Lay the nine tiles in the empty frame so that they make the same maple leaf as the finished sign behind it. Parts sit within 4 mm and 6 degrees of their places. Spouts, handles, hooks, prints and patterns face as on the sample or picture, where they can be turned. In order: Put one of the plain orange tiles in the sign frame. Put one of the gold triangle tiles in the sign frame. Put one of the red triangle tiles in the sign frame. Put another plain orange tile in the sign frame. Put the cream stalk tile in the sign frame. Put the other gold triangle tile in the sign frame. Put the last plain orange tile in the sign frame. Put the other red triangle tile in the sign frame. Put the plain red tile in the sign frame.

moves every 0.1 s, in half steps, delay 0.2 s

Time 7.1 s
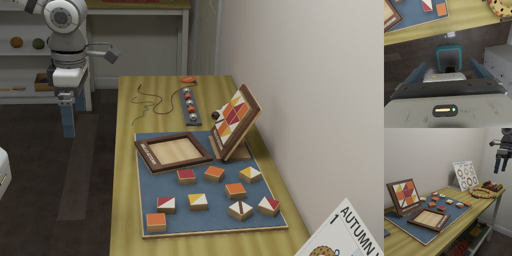C528 R441622471499600500502500400110e354528472

hold
B504500500
B514500500
B526500500
B533500500
B534500501
B528500501
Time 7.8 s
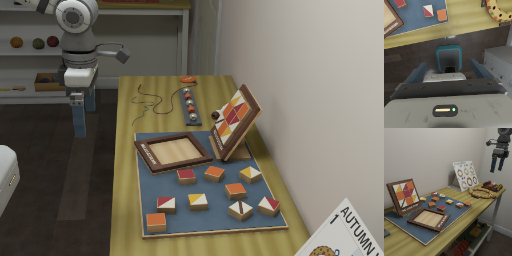C528 R448622472499600499502500400110e360528473

B518500501
hold
hold
hold
hold
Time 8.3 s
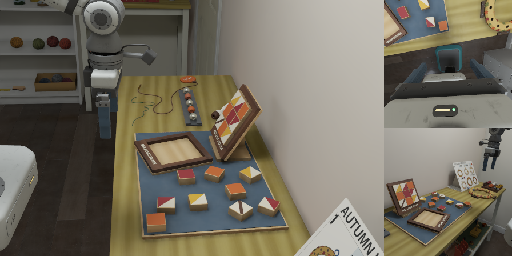C528 R459622472499600499502500400110e372528473

R506510501500500500460 B500500500
R510522503500498500460
R522544505500498500460
R533564506500496500460
R540580505500496500461
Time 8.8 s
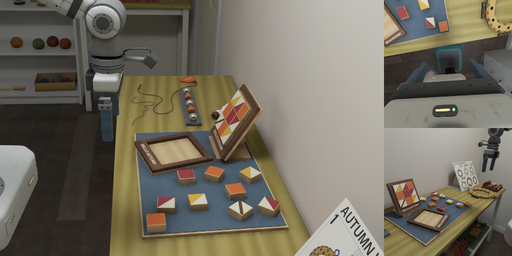C528 R459624472499600499503500400105e374528473

R544588507500496500500
R545592508500496500500
R547592509501494498500
R547592509
R544592507501496498500
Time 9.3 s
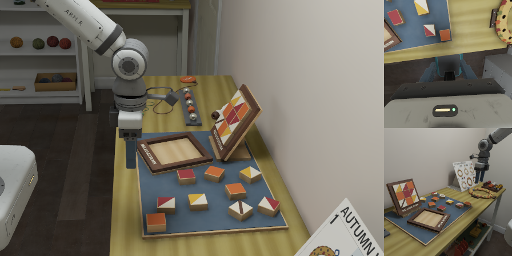C528 R471647474498600499507500400057e396531473

R541594508500494500500
R537594508
R529586506501496498500
R517574502501496498500
R509552500
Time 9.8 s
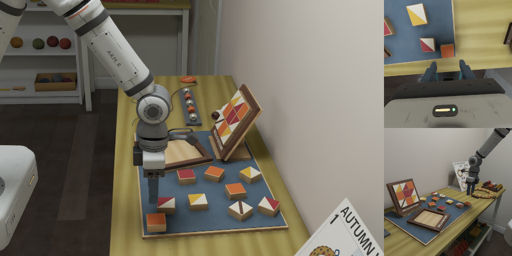C528 R481670476498600500511500401057e422540474

R504532500
R500514500
hold
hold
hold
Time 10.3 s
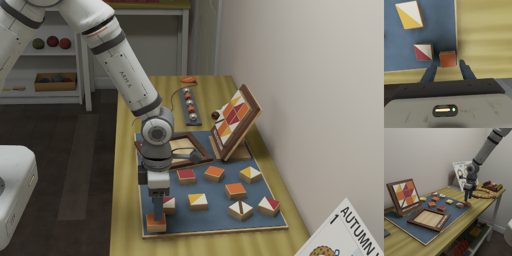C528 R483683477499600500513500401057e432547475

R497510501
R497520501
R497528501
R497530501498500499500
R498526499
R500520500
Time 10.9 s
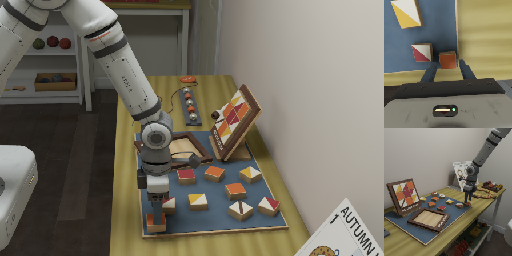C528 R483686477499600500513500401057e435548475

R500510500
hold
hold
R500498500500500500481
R500500500
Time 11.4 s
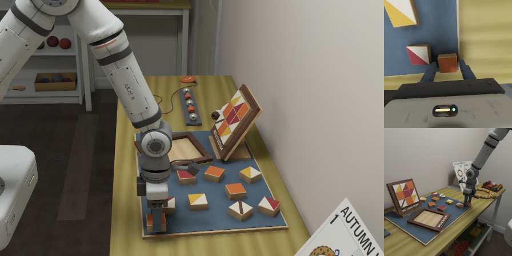C528 R483691477500600500513500401057e438551475

hold
hold
hold
hold
R500492500500500500493
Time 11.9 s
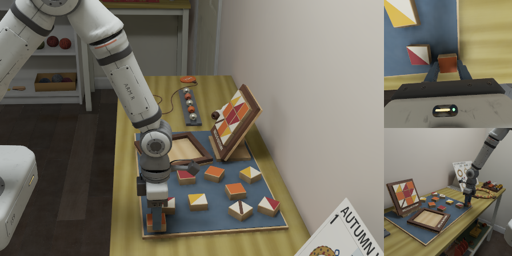C528 R483691477500600500513500401045e438551475

R498482499
R499466506
R500446518
R501444546500498500500
R500460577500494500500
R501478598499492502500
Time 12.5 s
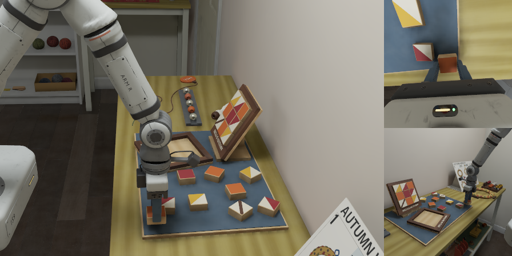C528 R483684479500600500513500401045e433547476

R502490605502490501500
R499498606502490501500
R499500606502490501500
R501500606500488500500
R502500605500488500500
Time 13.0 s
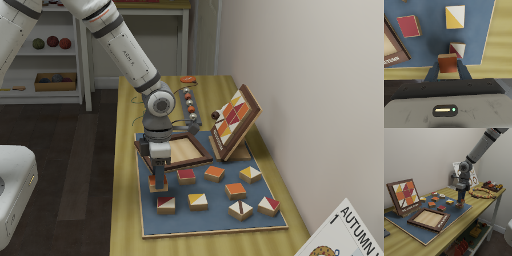C528 R483678503499600499520499402045e428546488

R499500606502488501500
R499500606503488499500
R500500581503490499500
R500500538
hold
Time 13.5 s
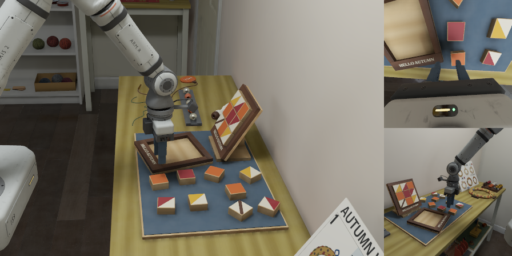C528 R482678531499600499530499405038e429550502

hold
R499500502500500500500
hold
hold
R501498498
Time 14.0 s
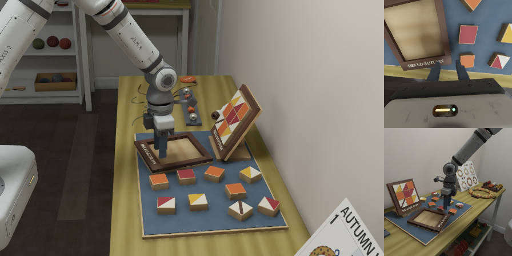C528 R482678536499600499532500405038e429551505

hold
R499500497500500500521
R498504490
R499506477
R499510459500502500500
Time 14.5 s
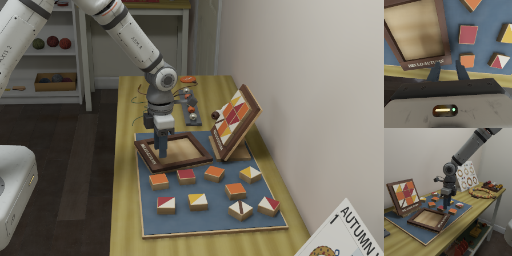C528 R482678536499600499532500405038e429551505

R499514445500504500500
R500518439
R499518445500502500500
R498516465
R499512481
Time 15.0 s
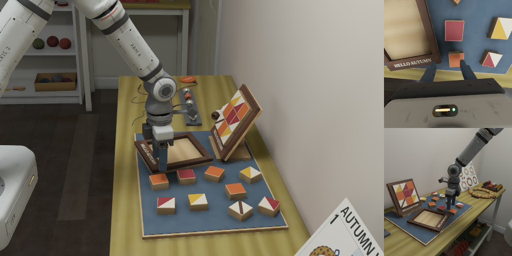C528 R482682525499600500531500405059e431550500

hold
R501502498
hold
hold
R499508502
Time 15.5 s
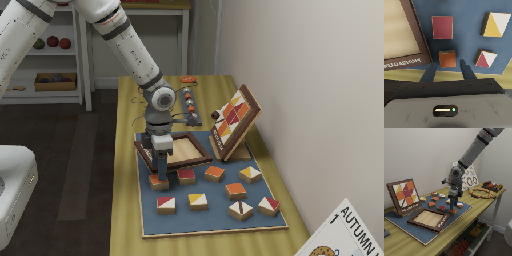C528 R482684520499600500530500405059e432550498

R499518502
R500526500500502500500
R500526500
R500522500
R500516500
R500508500
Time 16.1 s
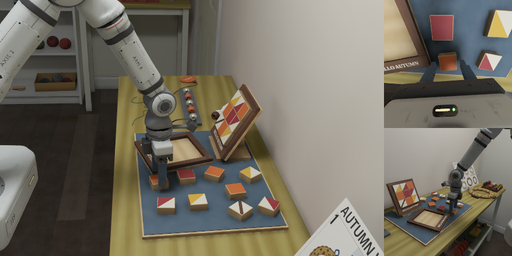C528 R482689520499600500529500404059e435553499

hold
hold
R500500500500500500477
hold
hold
hold
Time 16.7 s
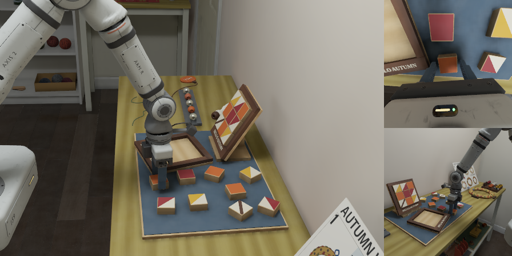C528 R482691520499600500529500404059e436554500

hold
hold
R500496500
R500488500
R499474502
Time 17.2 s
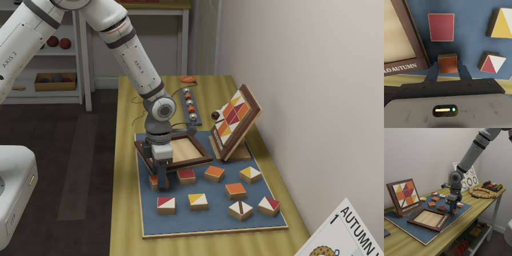C528 R482691520499600500529500404045e436554500

R500454513
R499440531500498500500
R500450565500496500500
R501470593500494500500
R504488610500492500500
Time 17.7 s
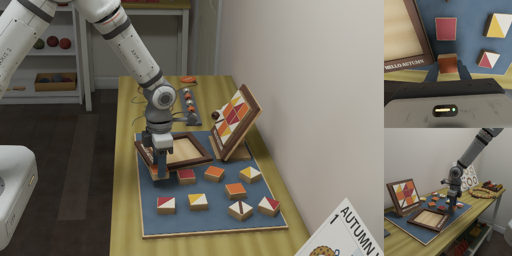C528 R482683523499600500530500405045e431550499

R504498610500490500500
R501506598500490500500
R500512581502492501500
R501516555
R501518528503498499500
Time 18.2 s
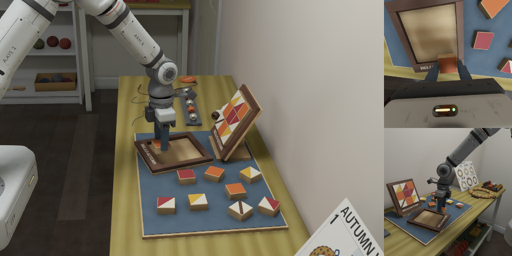C528 R483679547500600499536499407045e429554512

R500512509501498498500
hold
hold
hold
R501502498
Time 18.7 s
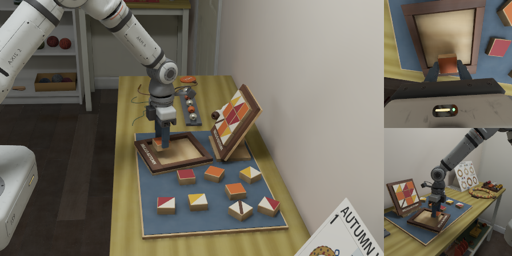C528 R483683557500600499539499408045e431558517

R501506498
R500510500
R498510499
R498510499
R498510499
R500512500
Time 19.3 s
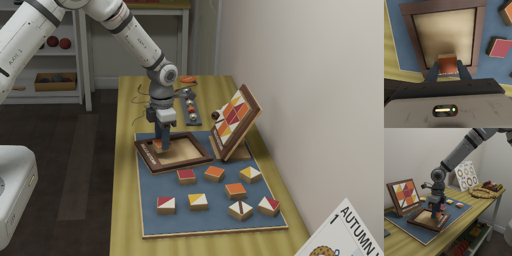C528 R483684557500600499539499408045e431559517

R498512499
R498510499
R498508499
R498510499
R498512499
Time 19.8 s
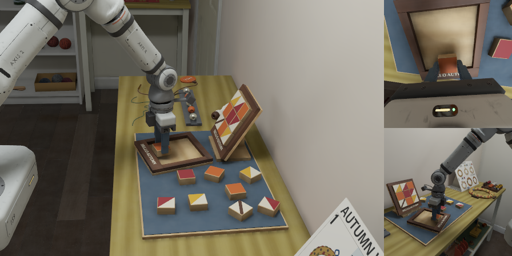C528 R482687557500600499539499408045e432560518

R498508499
hold
hold
R500500500499502502510
hold
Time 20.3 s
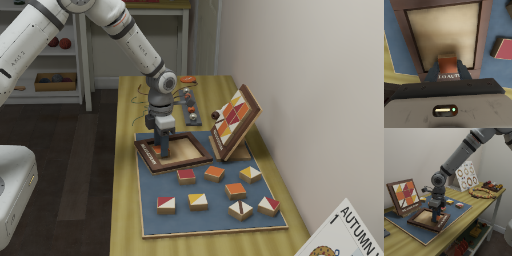C528 R482690557500600499539499408045e433561519

R500500500500500500500
hold
R500492500
R501482498
R507468486501500498505
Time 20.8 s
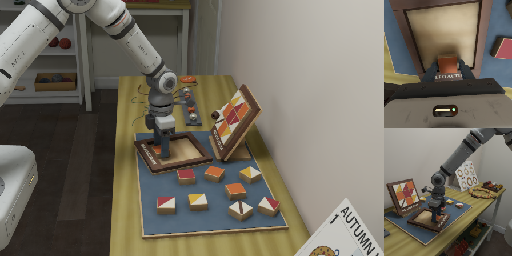C528 R482689557499600499539499408055e433562519

R515456463
R526458437500504500500
R537472416500508500500
R545486401500510500500
R545494397500512500500
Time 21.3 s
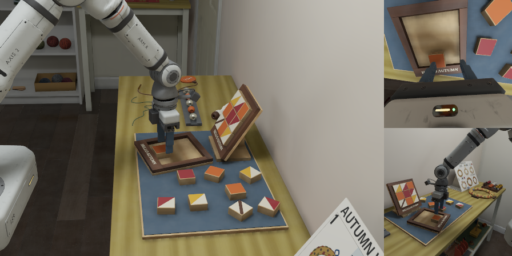C528 R486681547500600500537500407060e432556512

R545498397499514502500
R545500397499514502500
R546502395498514499500
R545502397498514499500
R541506404498512499500
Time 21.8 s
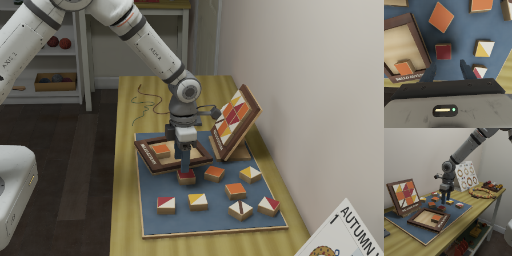C528 R499680520499600500526500403060e437555498

R537514416500510500500
R528520438500508500500
R515522467498506499500
R504516488
R499506497
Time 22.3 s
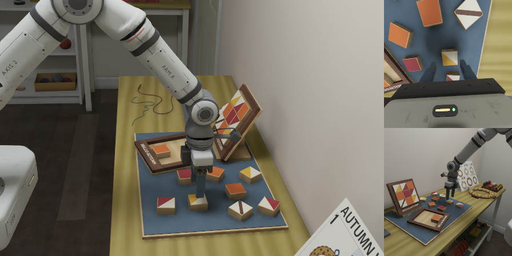C528 R509683499499600500516500401060e444558486

R499502497500500500500
hold
hold
R499508502
R499516502
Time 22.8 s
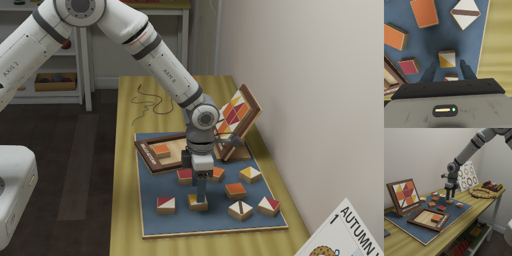C528 R509685498499600499516500401060e445559486

R502524501
R502526501
R500522500
R498516499500500500476
R498508499
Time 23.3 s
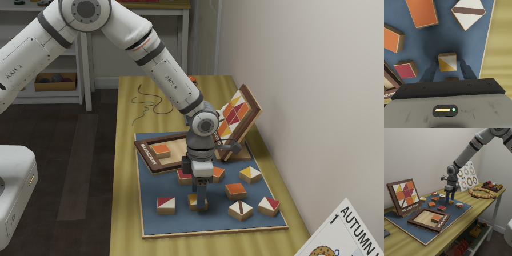C528 R509690498499600499516500401060e448561487

R500502500
hold
hold
hold
R500498500
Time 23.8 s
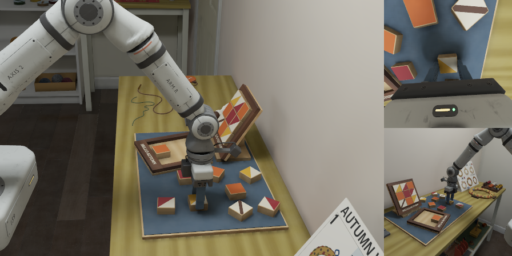C528 R509691498499600499516500401045e449563487

R500492500
R500480500
R496464503
R495452509500502500500
R488454528500510500500
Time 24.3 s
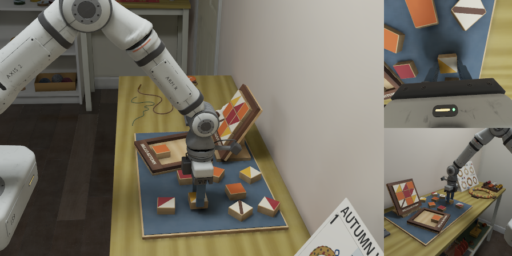C528 R509689498499600499516500401045e448562487

R480462548500520500500
R472474562500534500500
R470486566500546500500
R472494567502552501500
R471498568502556501500
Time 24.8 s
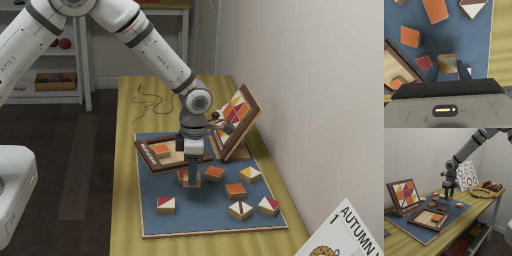C528 R504679509500600499496499400045e441555490

R471498568500558500500
R471498568500558500500
R471500568500558500500
R469502567502558501500
R469502567502558501500
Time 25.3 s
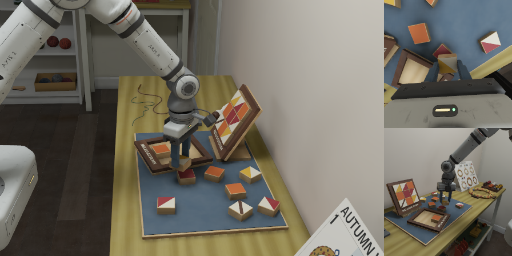C528 R496678527499600499447499415045e436554499

R472504567500558500500
R476510560500552500500
R479514550500542500500
R487514529500528500500
R494512512500516500500
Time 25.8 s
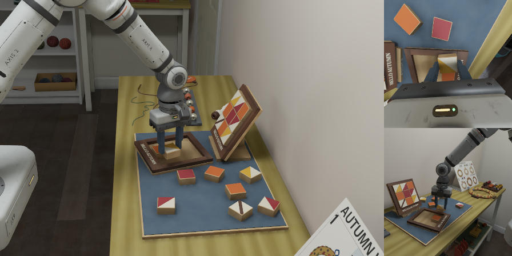C528 R488680544499600499413499452045e433555508

R498508504
hold
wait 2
R500502500
R500506500501500498500
R500510500
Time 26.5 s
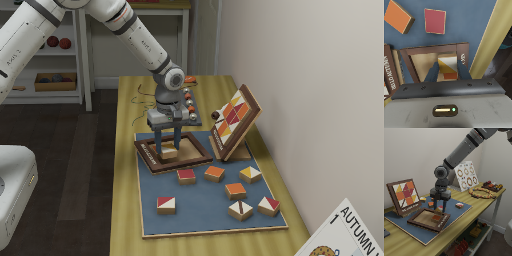C528 R487683547499600499408499461045e433557511

R498510499
R498512499
R498510499
R498510499
R498510499
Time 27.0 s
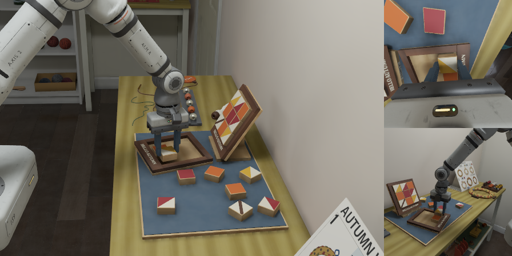C528 R487685547500600499408500461045e434558512

R498510499
R498510499
R498510499
R498512499
R498508499
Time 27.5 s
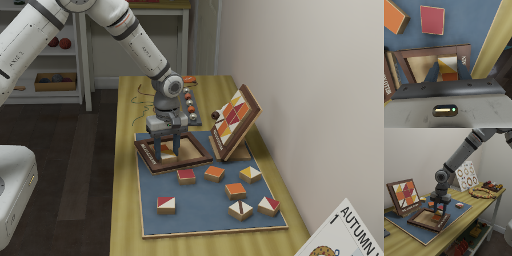C528 R487688546500600499408500461045e435559513

hold
hold
R500500500500500500510
hold
hold
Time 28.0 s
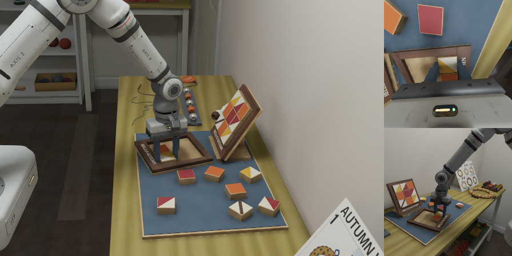C528 R486689546500600499408500461045e436560513

R500500500
R500494500
R500482500
R512466490500498500505
R528456476
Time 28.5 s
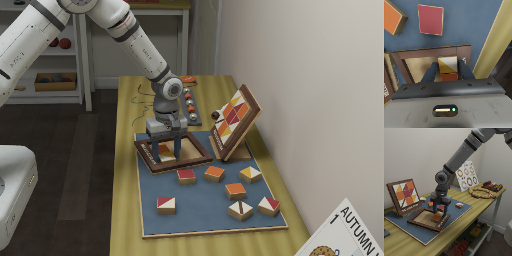C528 R486689546500600499408500461055e436560513

R551460459498492499500
R572472445496486498500
R582486437496480498500
R586494434496476498500
R586498434495476497500
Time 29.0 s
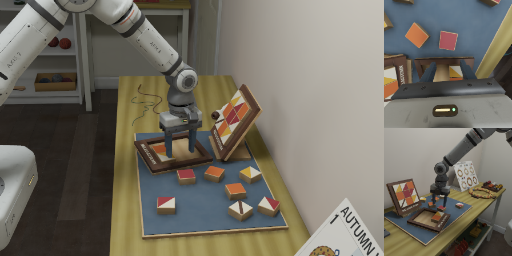C528 R499680537501600498411500454060e437558507

R584500433495476497500
R585502432496474495500
R587500433496474495500
R586498434496476495500
R586500434496476495500
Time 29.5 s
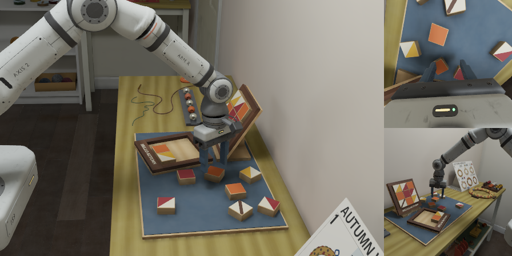C528 R522680519504600495424500434060e448565499

R586502434496474495500
R586502434496474495500
R581506441497478494500
R571512447497480494500
R552518462497484496500
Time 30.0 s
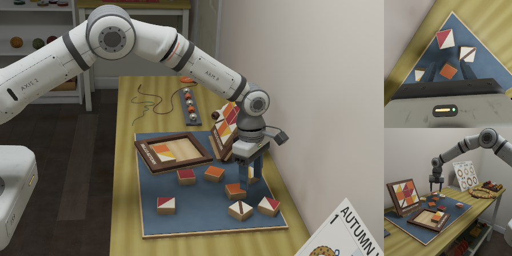C528 R546680502508599493442499419060e459577491

R529520479
R511516492499496497500
hold
hold
hold
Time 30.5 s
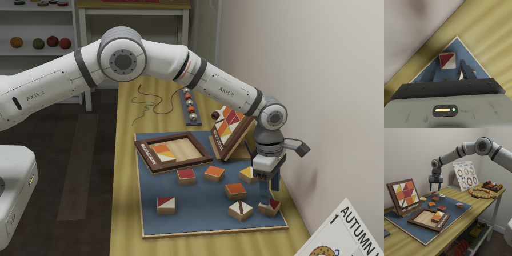C528 R555684495511599493450499414060e465587486

hold
R500508500
R500518500
R500526500
R500526500
R500522500
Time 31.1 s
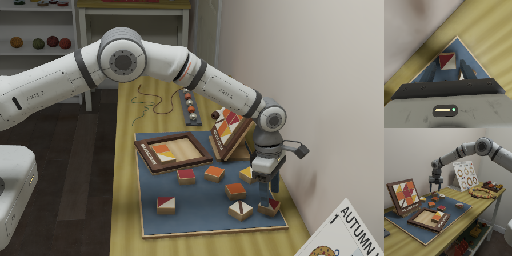C528 R555686495512599493450499413060e465588487

R500516500
hold
hold
R500498500500500500477
hold
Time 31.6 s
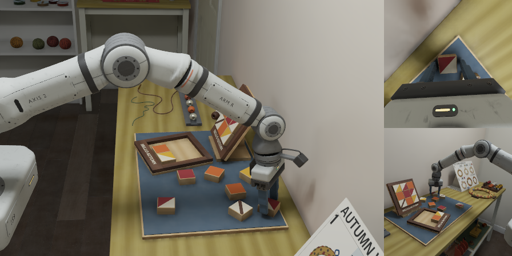C528 R555691495512599493450499413060e466591487

hold
hold
hold
hold
hold
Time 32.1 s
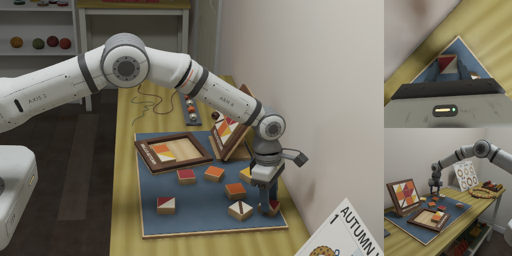C528 R555691495512599493450499413045e466591487

R500488500
R496474503
R490454511
R478442520500496500500
R458450541500490500500
R438468562500482500500
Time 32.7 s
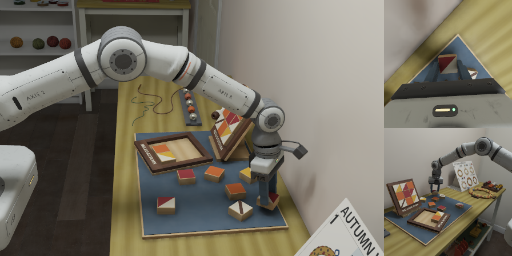C528 R554685497512599493450500413045e465587487

R427484575499472502500
R424492576499466502500
R423498575500462500500
R424500576502462501500
R424500576501462503500
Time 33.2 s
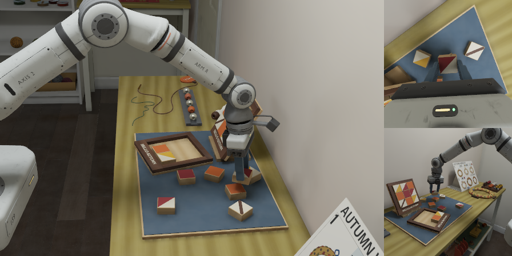C528 R537678514513599495471499404045e454572494

R425500574499462502500
R424498576500460500500
R424498576502462501500
R425500574502462501500
R426504572500462500500
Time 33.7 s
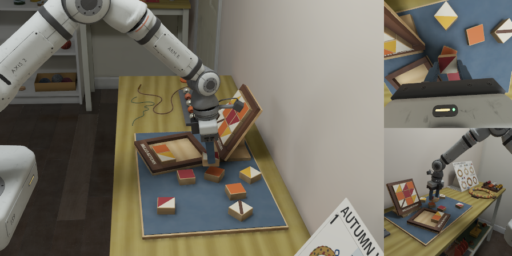C528 R516678534513599500508499400045e443562503

R434508567500466500500
R444512556500472500500
R464516535502482501500
R482516518502490501500
hold
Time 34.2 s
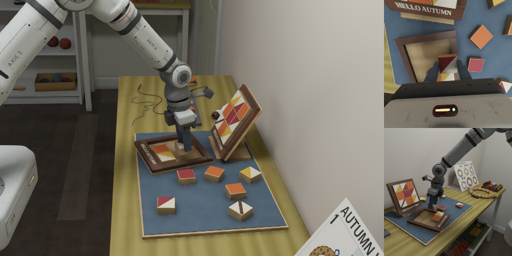C528 R500680549513599504535499406045e435558511

R499504502
hold
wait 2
R501504498
R501508498
R500510500
